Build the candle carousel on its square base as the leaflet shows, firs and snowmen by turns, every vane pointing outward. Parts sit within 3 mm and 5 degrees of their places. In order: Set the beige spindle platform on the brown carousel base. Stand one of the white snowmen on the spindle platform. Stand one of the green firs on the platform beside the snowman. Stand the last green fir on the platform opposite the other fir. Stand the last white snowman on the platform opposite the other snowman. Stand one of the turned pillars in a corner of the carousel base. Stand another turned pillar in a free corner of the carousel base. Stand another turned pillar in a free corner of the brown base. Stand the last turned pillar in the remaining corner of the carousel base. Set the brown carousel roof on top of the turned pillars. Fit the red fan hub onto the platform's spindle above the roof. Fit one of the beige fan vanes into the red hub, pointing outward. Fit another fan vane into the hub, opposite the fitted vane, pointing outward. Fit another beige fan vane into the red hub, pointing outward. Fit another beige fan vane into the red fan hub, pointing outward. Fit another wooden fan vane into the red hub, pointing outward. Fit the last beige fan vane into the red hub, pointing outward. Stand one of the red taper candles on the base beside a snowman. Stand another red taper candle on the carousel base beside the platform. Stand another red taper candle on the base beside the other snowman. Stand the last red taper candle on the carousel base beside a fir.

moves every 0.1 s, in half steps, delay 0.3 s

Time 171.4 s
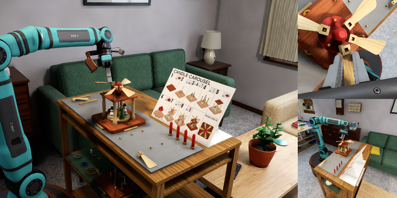C521 R453612589520592465516462409020

hold
hold
hold
hold
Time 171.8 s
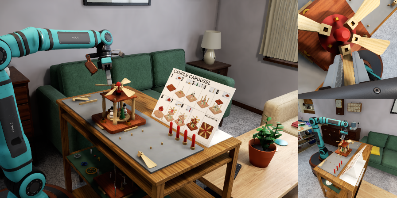C521 R453616589520592465516462409020

R498502498500500500511
hold
hold
hold
hold
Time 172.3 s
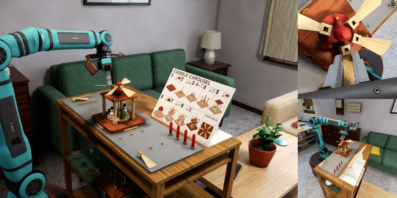C521 R453616589520592465516462409027

hold
R495484505
R492464511500502500500
R487444514502518500500
R486436510504538501500
R490448498508560501500
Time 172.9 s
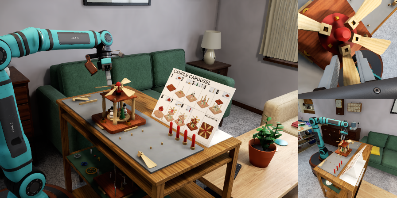C521 R453615590520592465516462409031

R497464486508576499500
R504482472510586498500
R509492463510590497511
R513500456507592496500
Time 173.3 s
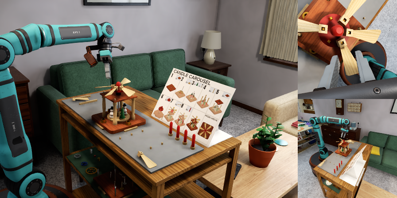C521 R451606591512593464497464407031

R519506453507592495500
R524512447506592495500
R528516442505592494500
R532522434505592493500
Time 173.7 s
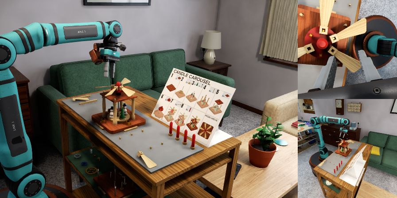C521 R453604586496594467451469418042

R535528428502590494500
R541534422502590494500
R546538418501590494500
R549544411500592494500
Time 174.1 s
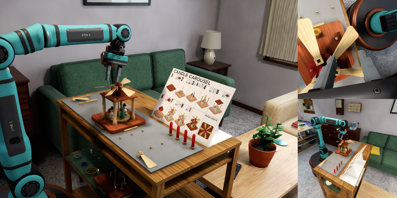C521 R457607576484596475416473453042

R553548407499592494500
R554552403498592494500
R558554402497590492500
R558554403496590493500
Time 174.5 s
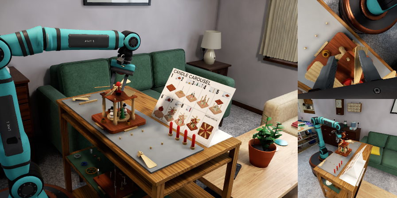C521 R465613563476596486403476500042

R558554402496590493500
R557554401495590494500
R557554401494590494500
R556556402493590495500
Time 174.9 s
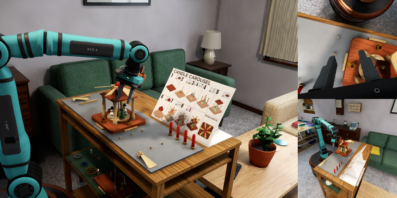C521 R474621548475597498415479548042

R556556402493592496500
R552554407492592497500
R547554414490590497500
R541552421488590498500
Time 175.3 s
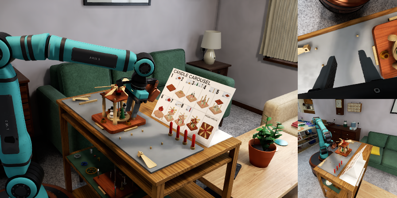C521 R484630532479597507449483584042

R536552430488590499500
R532548437488590501500
R530548443488590502500
R527546447487590504500
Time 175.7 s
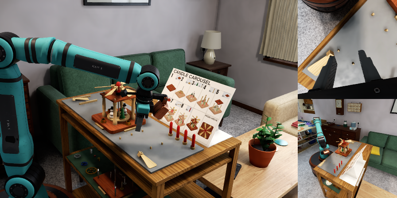C521 R492639518484598512497487599042

R525546451487588506500
R522548455489586505500
R518552461491578505500
R512558473494558505500
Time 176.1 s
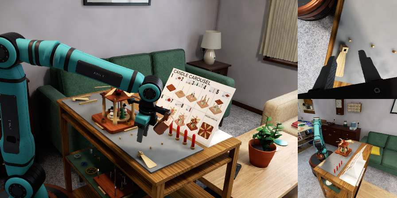C521 R497646508489599513547494588042

R504558487496536504500
R498542496
hold
hold
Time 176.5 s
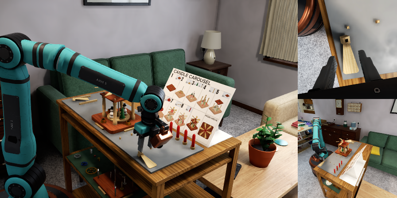C521 R500655503491599513578500563042

R497502500
hold
hold
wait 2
R498500503
